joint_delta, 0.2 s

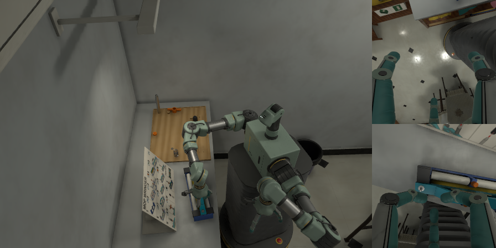R joints 99 3 -98 90 -112 99 -5, 455 74 130, 0 0 -100, -47 -88 0, 30, tips 0 -23 132, 20 11 132, -20 12 132. L joints 153 76 -109 130 -108 145 -88, 253 361 329, 0 0 -100, 0 -100 0, 142, tips 0 82 147, 71 -41 147, -71 -41 147. Torso joints 304. Base. Camera 718 919 1624, -18 -68 -71, -95 30 -6

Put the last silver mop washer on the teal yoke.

R528609503586509515524501t500500500i500500500m500500500 B500500500
